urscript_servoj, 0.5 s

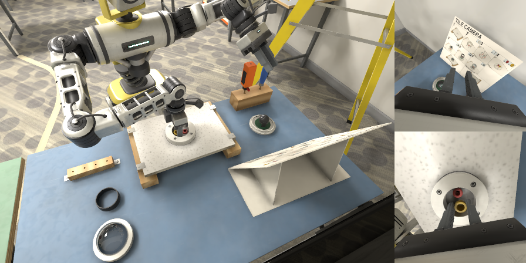R joints 75 13 -86 108 -104 95 14, 332 19 77, 0 0 -100, 99 -17 0, 28. L joints 134 67 -108 129 68 -88 -102, 452 305 341, 72 27 -64, 34 -94 -1, 24. Torso joints 408. Base. Camera 814 -197 705, -54 34 -77, 53 85 1
servoj([1.3010, 0.2229, -1.4980, 1.8897, -1.8185, 1.6644, 0.2408]) # right
rq_move(191) # right
servoj([2.3396, 1.1743, -1.8881, 2.2542, 1.1846, -1.5388, -1.7790]) # left
rq_move(199) # left
set_torso([0.408])
set_base([0.000, 0.000, 0.0000])

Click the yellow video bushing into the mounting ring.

servoj([1.2715, 0.2274, -1.5292, 1.8727, -1.8567, 1.6323, 0.2260]) # right
rq_move(255) # right
servoj([2.3379, 1.1721, -1.8890, 2.2500, 1.1842, -1.5368, -1.7805]) # left
set_base([0.000, 0.000, 0.0003])
